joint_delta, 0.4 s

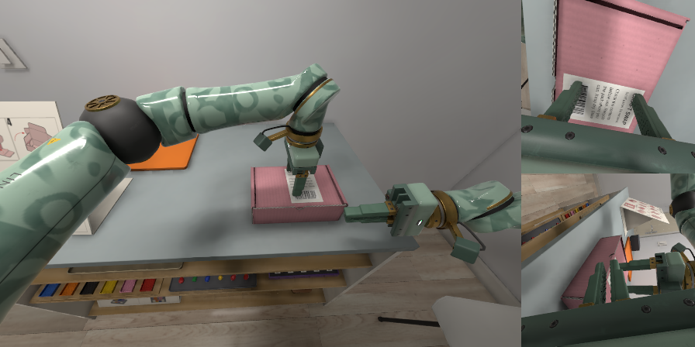R joints -28 120 11 124 12 47 -57, 425 -169 94, 6 95 -30, 0 30 96, 8. L joints 110 0 -87 76 -126 114 -44, 530 -62 86, 4 0 -100, 99 12 4, 73. Torso joints 192. Base. Head 3 44. Camera 216 4 407, 71 4 -70, 6 -100 0

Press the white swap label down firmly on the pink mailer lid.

R662488362464413626531518 L529571514600521529511500 B500500500
